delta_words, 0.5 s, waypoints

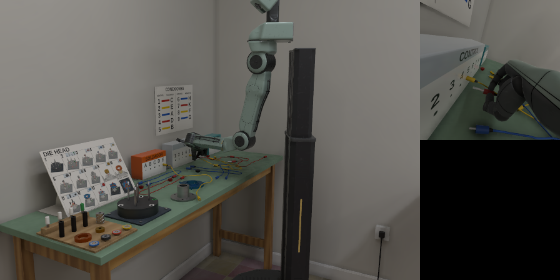R -81 537 2370, -10 88 46, 54 -34 77, 0, tips 22 41 128, 26 67 131, 8 54 76, -13 52 68. Base. Camera 586, 0 18 98, 100 0 0

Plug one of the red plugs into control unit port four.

R left 13 down 4 away 8 ccw 1 open 1t501507496i501492496m500500500r500499500 B500500500
